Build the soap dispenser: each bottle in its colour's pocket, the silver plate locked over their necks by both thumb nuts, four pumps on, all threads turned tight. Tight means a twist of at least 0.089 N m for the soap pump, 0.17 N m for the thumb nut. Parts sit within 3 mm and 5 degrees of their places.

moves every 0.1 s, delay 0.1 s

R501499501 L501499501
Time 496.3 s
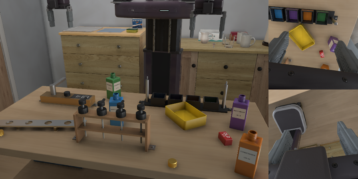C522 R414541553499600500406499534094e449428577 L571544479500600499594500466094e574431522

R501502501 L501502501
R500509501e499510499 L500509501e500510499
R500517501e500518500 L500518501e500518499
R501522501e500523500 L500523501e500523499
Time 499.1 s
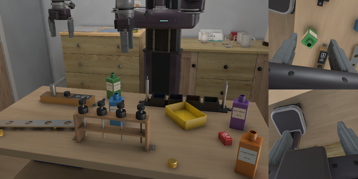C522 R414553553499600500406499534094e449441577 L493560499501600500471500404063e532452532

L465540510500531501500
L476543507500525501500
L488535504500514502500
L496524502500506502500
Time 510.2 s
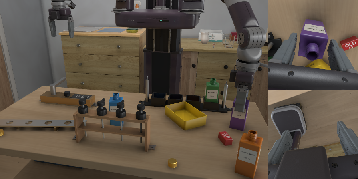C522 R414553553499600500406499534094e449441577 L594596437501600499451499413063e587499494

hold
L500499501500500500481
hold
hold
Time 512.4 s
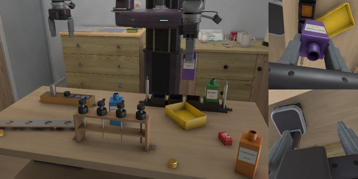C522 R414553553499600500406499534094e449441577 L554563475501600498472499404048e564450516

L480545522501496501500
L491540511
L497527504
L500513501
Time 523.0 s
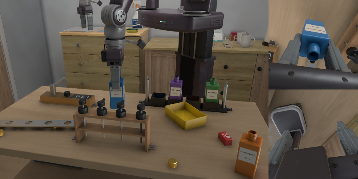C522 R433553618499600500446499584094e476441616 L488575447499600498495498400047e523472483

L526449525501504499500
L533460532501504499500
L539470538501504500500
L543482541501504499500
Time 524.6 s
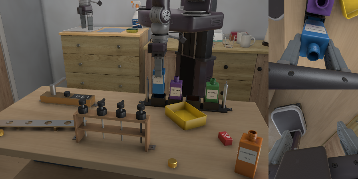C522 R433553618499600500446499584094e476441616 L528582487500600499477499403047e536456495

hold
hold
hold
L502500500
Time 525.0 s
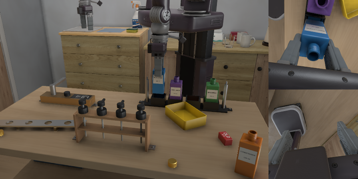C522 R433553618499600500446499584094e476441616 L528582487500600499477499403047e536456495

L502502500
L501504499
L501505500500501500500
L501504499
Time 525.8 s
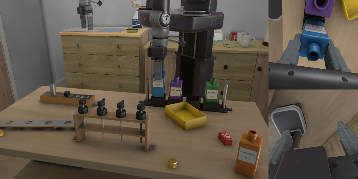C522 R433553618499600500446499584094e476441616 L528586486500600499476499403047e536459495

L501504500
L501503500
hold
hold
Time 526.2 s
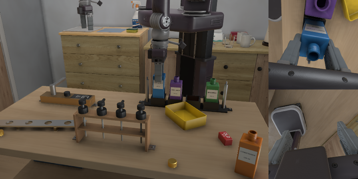C522 R433553618499600500446499584094e476441616 L528588486500600499476499403047e536461495

hold
L501504501
L501509501
L501512500
L501513500
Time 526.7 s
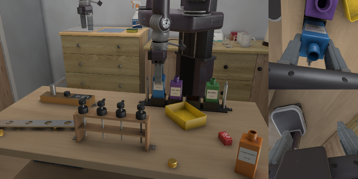C522 R433553618499600500446499584094e476441616 L528590487500600499476499403047e536463495

L501510500
L501506500
hold
hold
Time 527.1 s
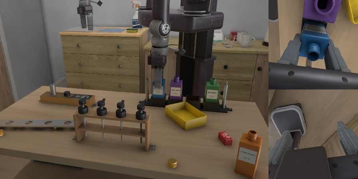C522 R433553618499600500446499584094e476441616 L528594487500600499476499403048e536468494

hold
hold
L501500500500500500515
hold
hold
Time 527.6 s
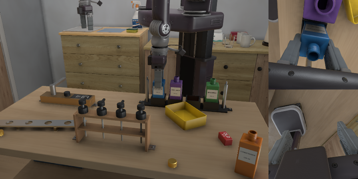C522 R433553618499600500446499584094e476441616 L528594486500600499476499403049e536468495

L501500501
L501495501
L501486501
L502472497
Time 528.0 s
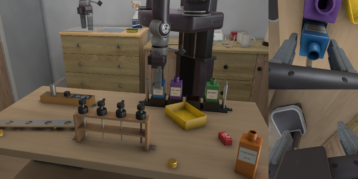C522 R433553618499600500446499584094e476441616 L528593487500600499476499403062e536468495

L504457492500499500500
L510455479500494501500
L519467460499488502500
L525480446498483502500
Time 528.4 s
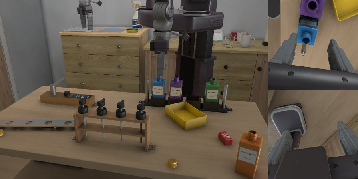C522 R433553618499600500446499584094e476441616 L531577480499600498482498402062e540453495

L528489439497480502500
L529494437497478503500
L529497437496477503500
L529499438496478503500
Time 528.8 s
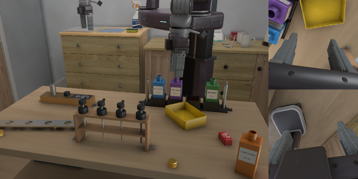C522 R433553618499600500446499584094e476441616 L542572455495600494511495401062e554451486

L529499437497478504500
L529499438497478504500
L530499437497478504500
L529500437497478504500
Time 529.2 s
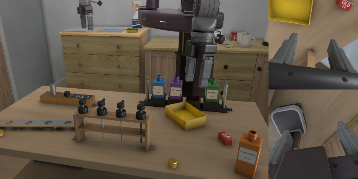C522 R433553618499600500446499584094e476441616 L554572429492599489542494410062e564457475

L529500438497478505500
L529501438497478505500
L529502438497478505500
L528506441498480505500
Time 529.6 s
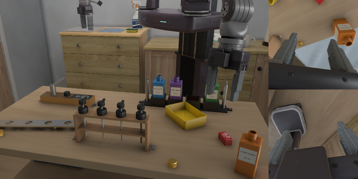C522 R433553618499600500446499584094e476441616 L566573403489598484568496427062e572468465

Re501500500 L526510447498483505500e517545475
L521513457498488504500
L514515470498493502500
L507512484
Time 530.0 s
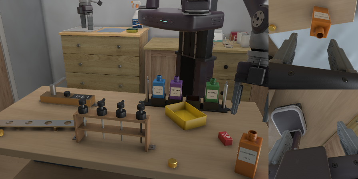C522 R433553618499600500446499584094e476441616 L576577382487597481582500443062e579487456

L503505494
hold
hold
hold
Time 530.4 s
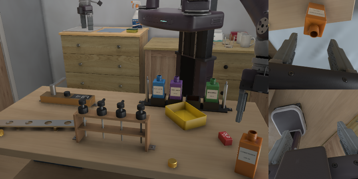C522 R433553618499600500446499584094e476441616 L577580380487597480583499444062e580496455

hold
L501509501
L501518502
L501527502
L500530501
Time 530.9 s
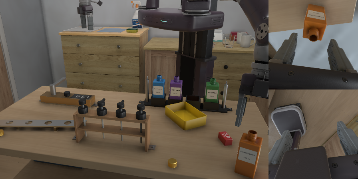C522 R433553618499600500446499584094e476441616 L577584380487597480583499444062e580500455

L500525501
L500516501
L500506501
hold
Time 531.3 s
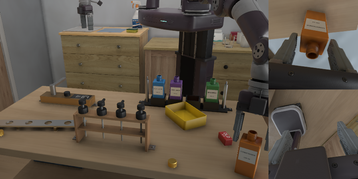C522 R433553618499600501446499584094e476441616 L577594379487597480583499444062e580512455

hold
hold
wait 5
L500498501500500500482
hold
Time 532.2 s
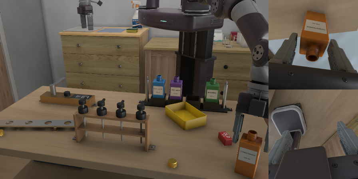C522 R433553618499600500446499584094e476441616 L577595380487597479583499444062e580513455

hold
L501498502
hold
L500498501500500500496
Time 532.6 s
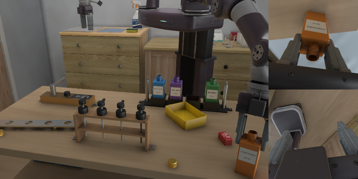C522 R433553618499600500446499584094e476441616 L577595380487597479583499444047e580512455

hold
hold
hold
L501491501
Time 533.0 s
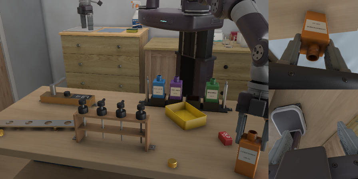C522 R433553618499600500446499584094e476441616 L577595380487597480583499444048e580513455

L501482502499499500500
L501468503500497500500
L500455506500494500500
L501444510500487500500
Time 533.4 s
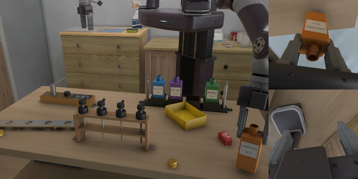C522 R433553618499600501446499584094e476441616 L577588380487597479584499446047e580503455

L501439516501480500500
L501441524501477500500
L501445532501476500500
L501453543501476500500
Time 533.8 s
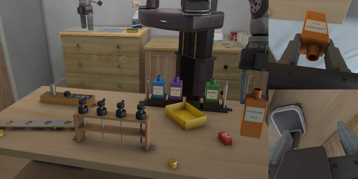C522 R433553618499600501446499584094e476441616 L578565385493597475595499469047e578474459

L501462552502476500500
L502473558501476500500
L502482561501476500500
L501490564501476501500
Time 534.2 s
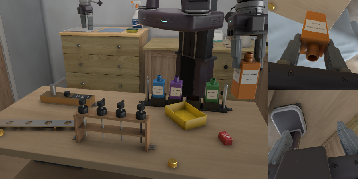C522 R433553618499600501446499584094e476441616 L578549405501597474600500504047e576450474

L501496564502477501500
L501498562502479500500
L501499556501482500500
L501500542501489500500
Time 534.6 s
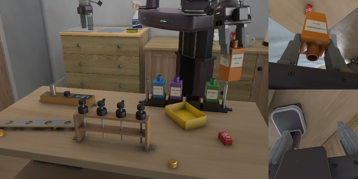C522 R433553618499600501446499584094e476441616 L578547431508597476593501536047e573438490

L501500527501495500500
L501500513
hold
hold
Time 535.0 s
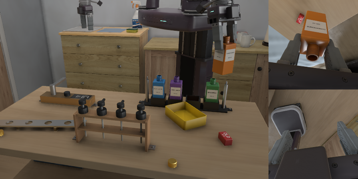C522 R433553618499600500446499584094e476441616 L578547444511597478589501545047e573434497

hold
hold
hold
B503497498
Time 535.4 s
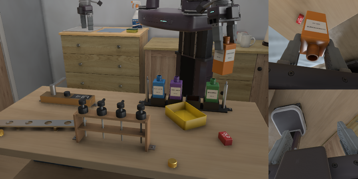C522 R433553618499600500446499584094e476441616 L578547444511597478589500545047e573434497

B512488491
B523476482
B531467475
B533465473
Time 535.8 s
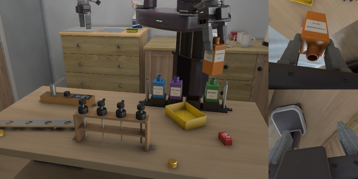C522 R427552624498600501449499586094e470441620 L566547445509597478591501542047e564434498

B529469476
B521478483
B510490492
B510494493
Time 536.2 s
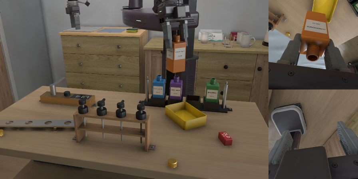C522 R411554638500600500455500589094e456441631 L538546451509597477593500536047e541434503

B521489486
B535480478
B542476473
B541476474
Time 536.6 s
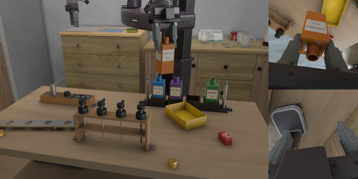C522 R406552643498600501459499591094e448441634 L525547450506597477595501532047e528434503

B534480478
B520488487
hold
hold
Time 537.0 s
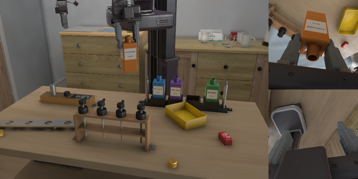C522 R391554652500600500464500593094e435441641 L499546453507597476596500527047e507434505

hold
hold
hold
hold
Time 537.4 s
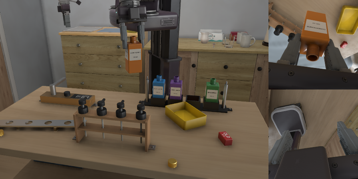C522 R394553651499600501464499593094e435441641 L502547452506597477596501527047e507434505

hold
hold
hold
hold
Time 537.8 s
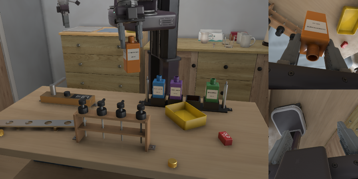C522 R393553651499600501464499593094e435441641 L501547453506597476596501527047e507434505

L507499503500501500500
L515499506500504500500
L522499509500511500500
L527499511500517500500
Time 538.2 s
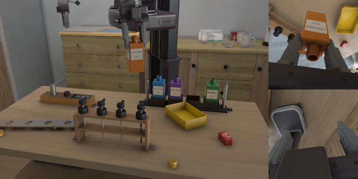C522 R393553651499600501464499593094e435441641 L505547454505597476597501522047e508434506

L529499511500520500500
L529499511500522500500
L528499511501524500500
L528499511500525500500
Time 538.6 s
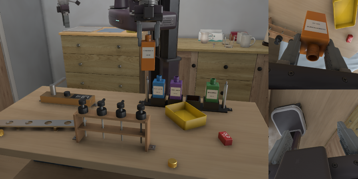C522 R393553651499600501464499593094e435441641 L517547459498597476600501493047e516431507

L528500511500526500500
L531501513500528500500
L542503517500538499500
L553506522500548499500
